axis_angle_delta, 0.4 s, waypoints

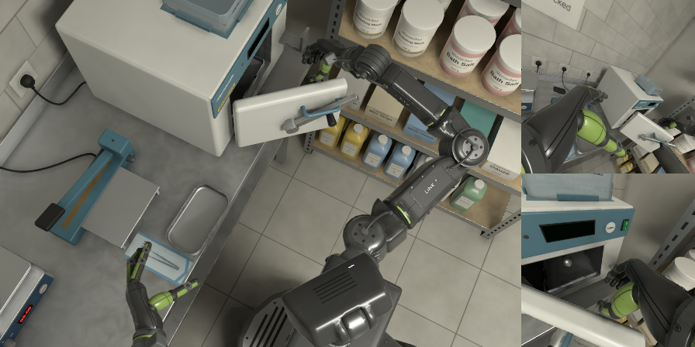R 352 -580 269, 36 29 -89, 66 -75 2, 37, tips 16 21 124, 21 73 125, 4 74 125, -12 74 122, -28 76 110. L 367 50 455, -10 -92 -38, -99 13 -5, 96, tips 15 12 123, 21 -106 124, 4 -106 125, -13 -107 122, -28 -104 102. Camera 116 164 1553, 16 -31 -94, -89 -46 1

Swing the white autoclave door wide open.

right position: -4.3 7.3 0.1; rotation: -0.13 -0.13 0.98 11.8; gripper: 3.8; thumb: -0.1 -0.1 0.0; ring: 0.0 0.0 0.0; little: 0.0 0.0 0.0
left position: -0.1 0.1 0.0; rotation: -0.61 -0.74 0.28 0.1
